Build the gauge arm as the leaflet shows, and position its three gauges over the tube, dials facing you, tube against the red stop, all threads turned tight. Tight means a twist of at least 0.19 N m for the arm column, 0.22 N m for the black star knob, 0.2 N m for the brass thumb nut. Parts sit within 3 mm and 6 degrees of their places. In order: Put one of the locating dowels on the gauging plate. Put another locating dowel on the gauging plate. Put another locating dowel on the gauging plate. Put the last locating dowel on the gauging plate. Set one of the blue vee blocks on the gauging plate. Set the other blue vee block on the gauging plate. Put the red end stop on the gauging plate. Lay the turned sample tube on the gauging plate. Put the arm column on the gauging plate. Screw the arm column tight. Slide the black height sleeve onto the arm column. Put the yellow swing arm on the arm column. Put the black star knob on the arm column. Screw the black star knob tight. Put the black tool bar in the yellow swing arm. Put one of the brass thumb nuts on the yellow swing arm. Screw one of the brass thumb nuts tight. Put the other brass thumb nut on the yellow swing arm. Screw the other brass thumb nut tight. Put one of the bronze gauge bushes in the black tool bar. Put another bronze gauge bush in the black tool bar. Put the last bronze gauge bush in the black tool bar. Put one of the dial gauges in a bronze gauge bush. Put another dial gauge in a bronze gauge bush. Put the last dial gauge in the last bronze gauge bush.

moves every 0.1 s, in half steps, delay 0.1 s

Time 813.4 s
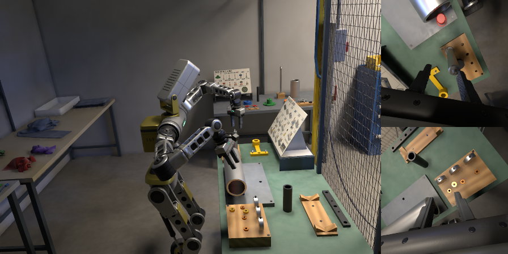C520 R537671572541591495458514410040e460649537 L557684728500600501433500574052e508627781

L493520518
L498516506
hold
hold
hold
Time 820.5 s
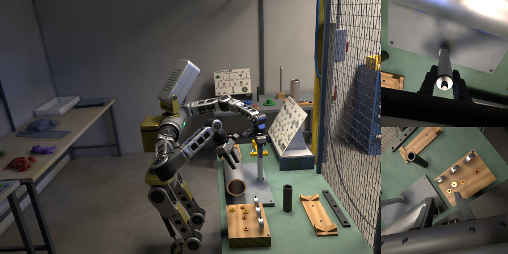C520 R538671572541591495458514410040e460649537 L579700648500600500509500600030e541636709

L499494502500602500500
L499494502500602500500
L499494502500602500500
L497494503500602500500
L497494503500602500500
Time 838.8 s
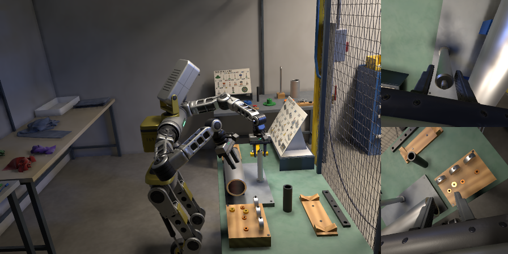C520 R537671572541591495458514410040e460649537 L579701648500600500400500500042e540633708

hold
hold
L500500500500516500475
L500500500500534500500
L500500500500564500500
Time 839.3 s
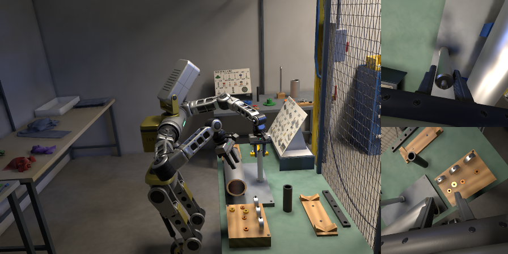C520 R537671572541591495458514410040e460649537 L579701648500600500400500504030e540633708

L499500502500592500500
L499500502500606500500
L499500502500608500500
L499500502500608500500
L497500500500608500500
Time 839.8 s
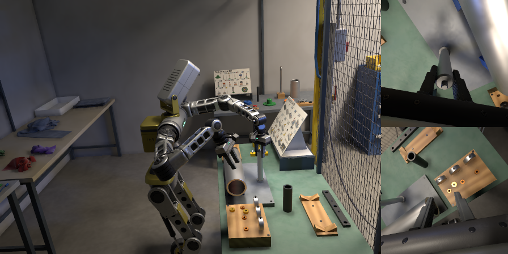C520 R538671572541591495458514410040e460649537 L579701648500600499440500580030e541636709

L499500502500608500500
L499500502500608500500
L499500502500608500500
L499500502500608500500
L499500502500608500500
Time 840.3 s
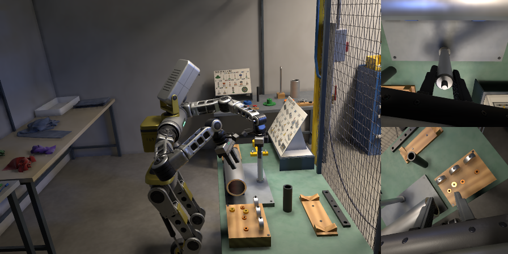C520 R538671572541591495458514410040e460649537 L579701648499600500536500593030e541638709

L499500502500606500500
L499500502500606500500
L499500502500608500500
L499500502500608500500
L499500502500608500500
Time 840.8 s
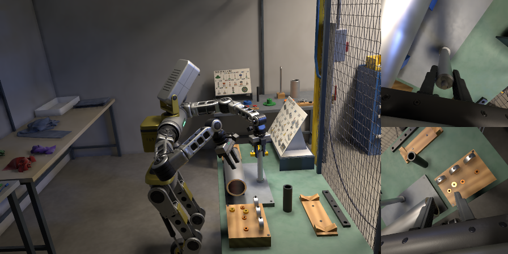C520 R538671572541591495458514410040e460649537 L579701648499600500598501519030e541640709

L499500502500608500500
L500500503500608500500
L500500503500608500500
L500500503500608500500e499494504
L500500503500608500500
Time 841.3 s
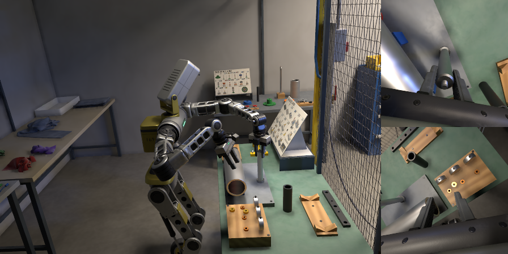C520 R537671572541591495458514410040e460649537 L579701648500600500567500426030e541642709

L500500503500606500500
L500500503500606500500
L499500502500608500500
L500500500500608500500
L500500500500600500500
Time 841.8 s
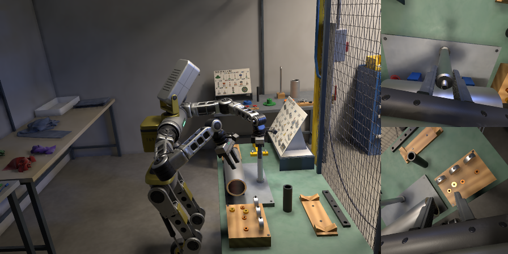C520 R538671572541591495458514410040e460648537 L579701648500600500473500404030e542642710

L500500500500562500500
L500500500500522500500
hold
hold
L500500500500486500515
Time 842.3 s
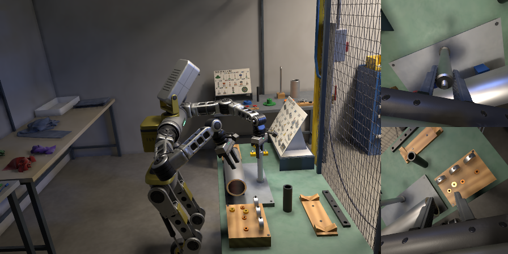C520 R537671572541591495458514410040e460648537 L579701648500600500439500421030e542643710

L500500500500466500512
L500500500500436500500
L500500500500408500500
L500500500500394500500
L500498500500392500500
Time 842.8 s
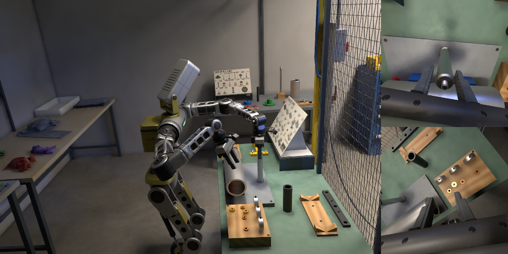C520 R537671572541591495458514410040e460648537 L579701648500600500481500402042e542642710

L500498500500394500500
L500500500500394500500
L500500500500392500500
L500500500500392500500
L500500500500392500500
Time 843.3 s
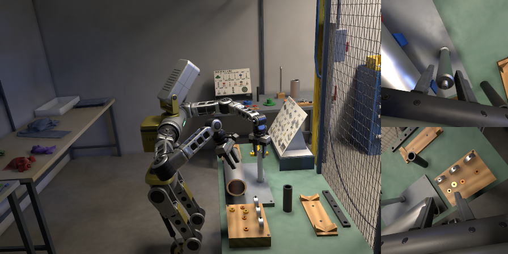C520 R537671572541591495458514410040e460648537 L579701648500600500580501439042e541641709

L500500500500392500500
L500500500500392500500e498488499
L500500500501392498500
L500500500501394498500
L500500500498394499500
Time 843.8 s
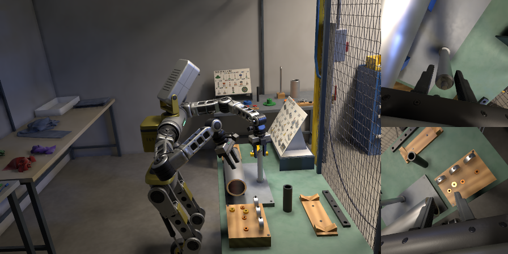C520 R537671572541591495458514410040e460648537 L579701648500600501596500526042e541639709

L500500500498392499500
L500500500500392500500
L500500500500392500500
L500500500500392500500
L500500500500394500500
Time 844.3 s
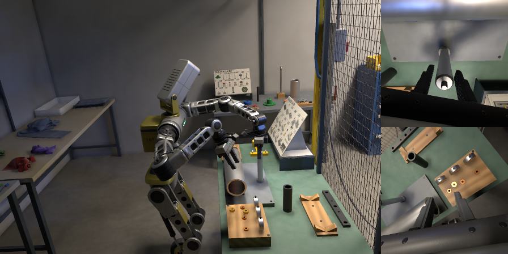C520 R537671572541591495458514410040e460648537 L579701648500600500519500598042e541638709

L500500500500394500500
L500500500498392499500
L500500500498392499500
L500500500500392500500
L500500500500392500500e496484492
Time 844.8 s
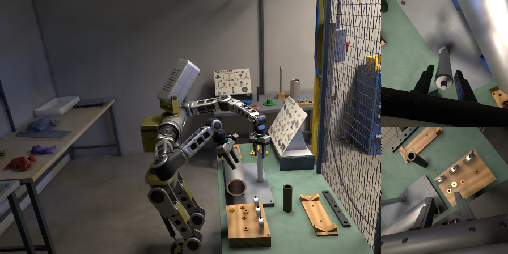C520 R537671572541591495458514410040e460648537 L579701648500600499434501575042e541636709

L500500500500394500500
L500498500499402502500
L500500500499438502500
L500500500500476500500
hold
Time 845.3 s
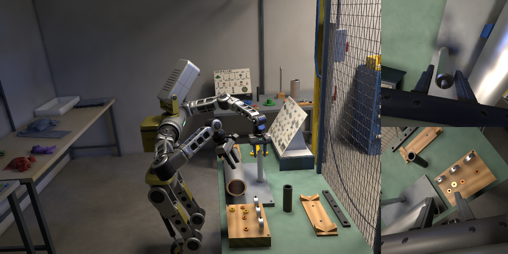C520 R537671572541591495458514410040e460649537 L579701648500600500400500498042e540633708

hold
L500500500500516500475
L500500500500536500500
L500500500500566500500
L499500502500592500500
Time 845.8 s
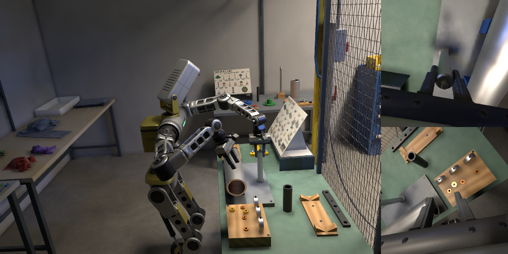C520 R538671572541591495458514410040e460649537 L579701648500600500401500515030e540634708

L499500502500604500500
L499500502500608500500
L499500502500608500500
L499500502500608500500
L499500502500608500500
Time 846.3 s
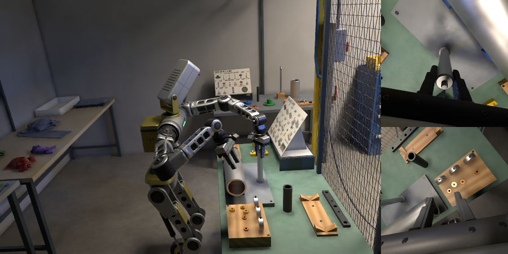C520 R538671572541591495458514410040e460649537 L579701648500600499449500586030e541636709

L499500502500608500500
L499500502501608498500
L499500502501608498500
L499500502500606500500
L499500502500606500500
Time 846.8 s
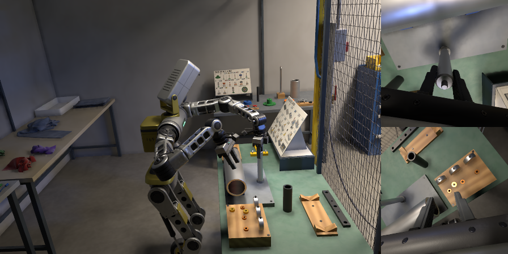C520 R538671572541591495458514410040e460649537 L579701648500600500555500584030e541639709

L499500502500608500500
L499500502500608500500
L499500502500608500500
L499500502501608498500
L499500502501608498500
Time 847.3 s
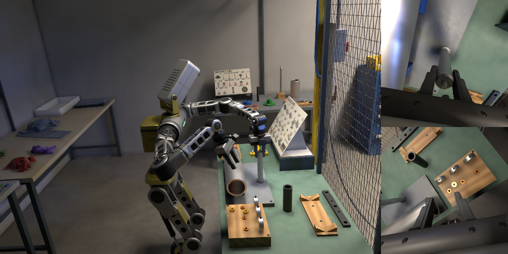C520 R538671572541591495458514410040e460649537 L579701648500600500600500498030e541641709

L499500502500608500500
L499500502500608500500
L499500502501608498500
L499500502500610500500
L499500502500612500500
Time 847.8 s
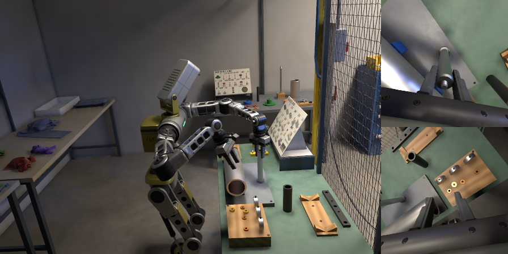C520 R538671572541591495458514410040e460649537 L579701648500600500552500415030e542642710

L499500502501610498500
L499500502500610500500
L499500502500612500500
L500500500502604501500
L500500500500566500500
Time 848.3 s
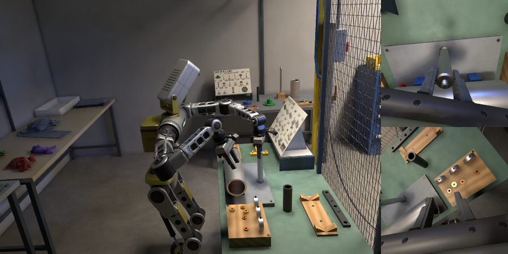C520 R537671572541591495458514410040e460649537 L579701648500600500456500410030e542643710

hold
hold
L500500500501504498500
hold
L500500500500504500514
L500500500500504500512
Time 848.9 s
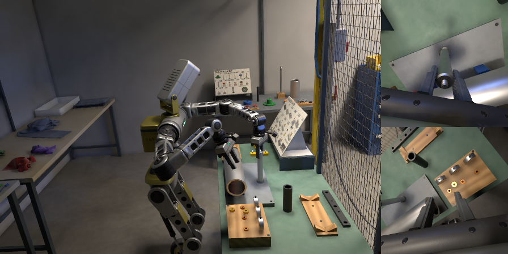C520 R537671572541591495458514410040e460649537 L579701648500600500440500420030e542644710

hold
hold
R503502500 L500498500
R513508503500506503500 L500484500
R526516503502512507500 L500466500
R543524505504522508500 L500440500
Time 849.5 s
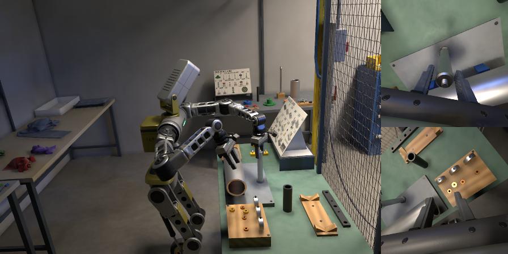C520 R539671572540591495456514411040e462649537 L579700648500600500439500421042e542643710

R556530508505530512500 L497420503500498500500e494452501
R556530508507532514500 L486424517498496499500
R549528507508534512528 L471442535497492497500
R542524509508534512500 L455462557495488496500
R538520508508534512500 L447478573494484495500
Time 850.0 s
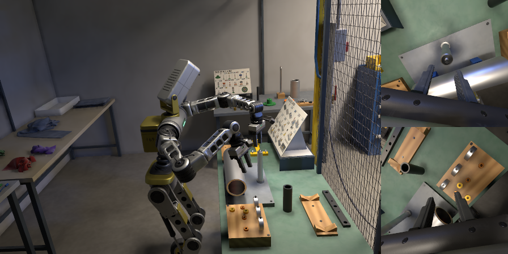C520 R552679574528596491433513427040e481655542 L576682652502600498441500419042e541633716

R533520507511534512500e543496520 L453486588494480495500
R530518507512534510500e536488517 L463488594492476494500
R529516506511534509500 L473488598491474489500
R529516506511534509500 L480490598491472489500
R528516507514534509500 L487490596491468489500e452500601
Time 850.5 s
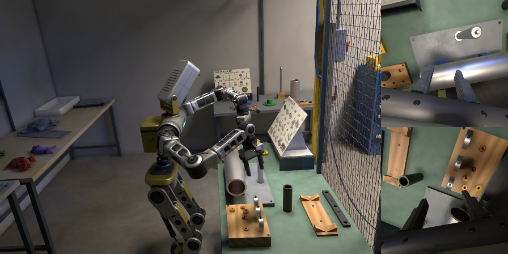C520 R561684576514599494412510453068e493655548 L564678675511599493458498409042e536630747

R528516507515534507500 L491490594492468488500e446504596
R528514507515534504500 L493490596493468486500e441508586
R528514507515534504500 L495488597493468486500e434512583
R528514507515534504500 L494488601494470485500e427518578
R528514507516534503500 L492488603496474486500e421520572
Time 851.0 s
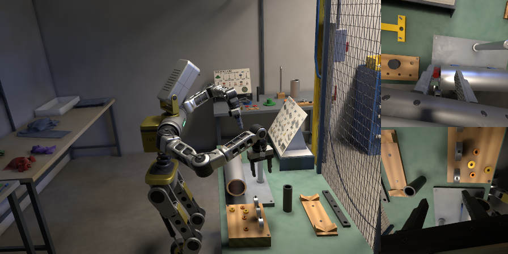C520 R568688578507600503402508482068e500657553 L562675699524596490483494402042e520632773

R529516509516534503500 L492488603496476489500
R530516507516534500500 L491488602498480490500
R532514508516534500500 L492488600499484492500
R532514508516532500500 L490490593499486494500
R535516508515534497500 L492494572501490496500
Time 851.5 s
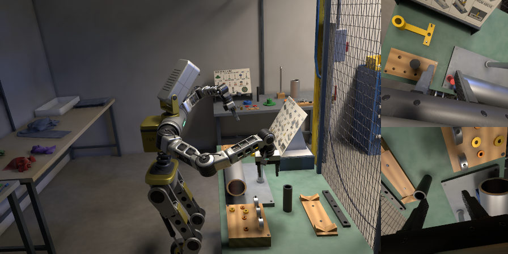C520 R577692580508598517402505519068e505659557 L559671729538592493506490401042e497639790

R538516508515534494500 L496494546
R542518506515534494500 L498496522500498500500
R545520509515534494500 L501500506500498500500
R549524510515534494500
R553526508514534493500
